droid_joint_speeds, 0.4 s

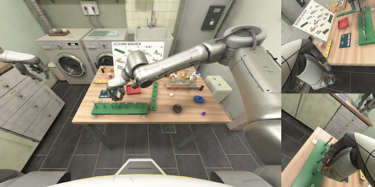R joints 94 38 -87 125 76 -39 25, 458 124 110, -2 2 -100, 3 100 2, 9, tips 16 38 135, 26 62 135, 7 64 136, -11 46 62. L joints 20 101 -10 102 128 -68 -42, 520 506 202, 0 0 -100, -57 82 0, 5, tips 16 -36 134, 17 -66 135, 7 -47 80, -11 -44 71. Torso joints 634. Base. Head 0 48. Camera 136 0 511, 66 0 -75, 0 -100 0

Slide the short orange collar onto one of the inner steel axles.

[0.00, 0.01, 0.00, 0.00, 0.01, 0.00, -0.01, 1.00, 0.000, 0.000, 0.000, 0.000, 0.000, 0.000, 0.000, 0.000, 0.000, 0.000, 0.000, 0.000, 0.02, -0.01, -0.01, 0.01, -0.02, -0.01, 0.02, 0.95, 0.000, 0.000, 0.000, 0.000, 0.000, 0.000, 0.000, 0.000, 0.000, 0.000, 0.000, 0.000, 0.000, 0.000, 0.000, 0.003, 0.00, 0.00]
